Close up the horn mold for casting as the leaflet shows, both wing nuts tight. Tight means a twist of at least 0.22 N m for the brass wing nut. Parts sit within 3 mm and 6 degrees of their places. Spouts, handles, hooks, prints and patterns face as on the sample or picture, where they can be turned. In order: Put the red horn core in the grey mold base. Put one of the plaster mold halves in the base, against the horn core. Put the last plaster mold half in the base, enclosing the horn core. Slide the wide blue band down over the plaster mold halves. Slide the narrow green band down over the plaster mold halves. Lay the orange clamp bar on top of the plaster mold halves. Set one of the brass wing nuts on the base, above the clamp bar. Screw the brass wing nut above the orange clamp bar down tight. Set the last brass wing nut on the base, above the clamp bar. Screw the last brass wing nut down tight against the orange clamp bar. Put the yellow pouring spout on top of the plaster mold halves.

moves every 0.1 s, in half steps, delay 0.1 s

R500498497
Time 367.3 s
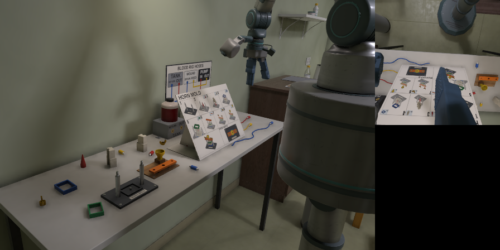C519 R572554541500600501421500438090e591411491

B500504500
B500514500
B500528500
B500542500
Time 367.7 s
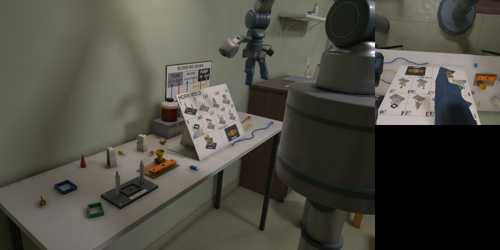C519 R570555540500600500421500438090e589411490

B500552500
B500559499
B500562500
B500562501
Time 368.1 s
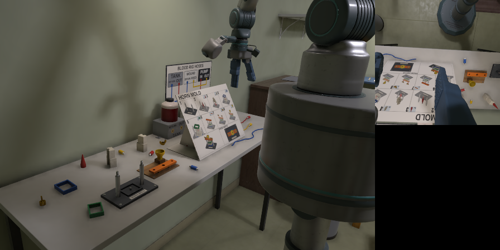C519 R551555526500600500421500438090e572409474

B500557501
B500548501
B499537501
B499524501
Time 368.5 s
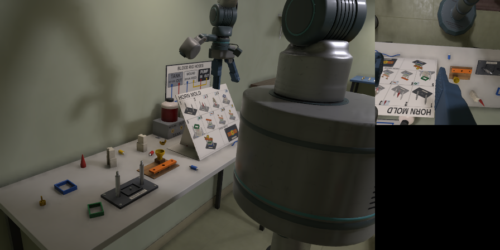C519 R532554510500600501422501438090e553409459

B499511501
hold
hold
hold
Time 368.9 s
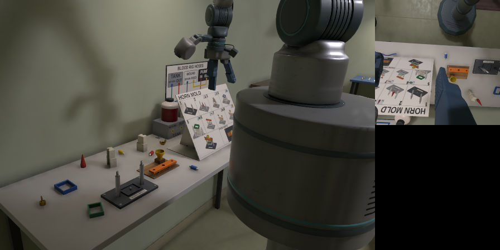C519 R530554508500600500422500438090e548410457

hold
hold
hold
hold
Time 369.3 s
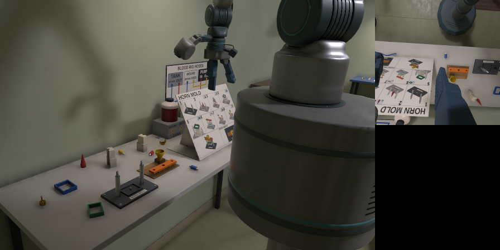C519 R529554508500600500422500438090e548410457

hold
R500502497
R498512496e497520508
R498524496e498532506
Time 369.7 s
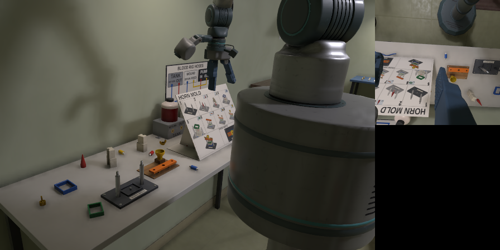C519 R529555508500600500422500438090e548410457

R501532496e498542506
R500538497e498546509
R500548497e494552513
R500548497e494552513
